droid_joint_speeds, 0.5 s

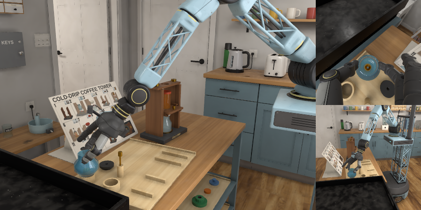R joints -41 49 -1 96 -6 -5 97, 735 563 915, 49 41 -77, 64 -77 0, 48, tips 0 -37 175, 30 99 175, 0 35 178, -30 99 175. Torso joints 549. Camera 105 1268 1358, 43 -86 -28, -89 -45 1

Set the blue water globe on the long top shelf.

[0.09, -0.13, 0.04, 0.04, -0.01, 0.09, -0.04, 0.78, 0.000, 0.000, 0.000, 0.000, 0.001, -0.003, 0.000, 0.000, 0.000, 0.000, -0.003, -0.001, 0.000]
